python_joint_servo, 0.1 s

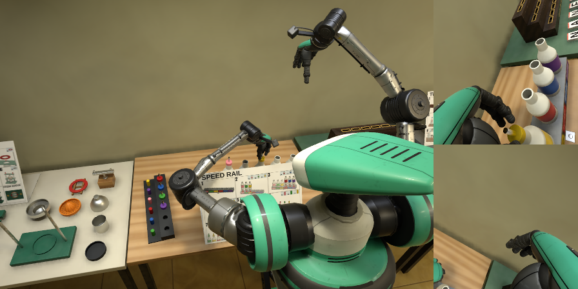R joints 137 16 -78 63 -94 106 -130, 497 -57 606, 0 0 -100, 100 -9 0, 96, tips 15 -12 123, 21 106 124, 4 106 125, -13 107 122, -28 104 102. L joints 78 40 -70 103 71 -66 14, 517 34 206, 0 0 -100, -68 74 0, 26, tips 17 -24 124, 24 -63 126, 5 -67 125, -10 -43 56, -22 -42 51. Torso joints 280. Base. Camera -334 378 1049, 74 -12 -66, -16 -99 0
right.servo_j([2.388, 0.287, -1.368, 1.103, -1.635, 1.852, -2.262])
right.gripper.move(0.096)
right.move_thumb(0.015, -0.012, 0.123)
right.move_index(0.021, 0.106, 0.124)
right.move_middle(0.004, 0.106, 0.125)
right.move_ring(-0.013, 0.107, 0.122)
right.move_little(-0.028, 0.104, 0.102)
left.servo_j([1.370, 0.692, -1.224, 1.798, 1.240, -1.144, 0.240])
left.gripper.move(0.026)
left.move_thumb(0.017, -0.024, 0.124)
left.move_index(0.024, -0.063, 0.126)
left.move_middle(0.005, -0.067, 0.125)
left.move_ring(-0.010, -0.043, 0.056)
left.move_little(-0.022, -0.042, 0.051)
torso.move(0.280)
base.move(0.000, 0.000, 0.000)

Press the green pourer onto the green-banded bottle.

right.servo_j([2.388, 0.286, -1.368, 1.103, -1.635, 1.852, -2.261])
left.servo_j([1.422, 0.718, -1.170, 1.808, 1.315, -1.215, 0.217])
left.gripper.move(0.045)
left.move_thumb(0.016, -0.017, 0.124)
left.move_index(0.024, -0.076, 0.126)
left.move_middle(0.006, -0.076, 0.125)
left.move_ring(-0.010, -0.041, 0.061)
left.move_little(-0.021, -0.040, 0.056)
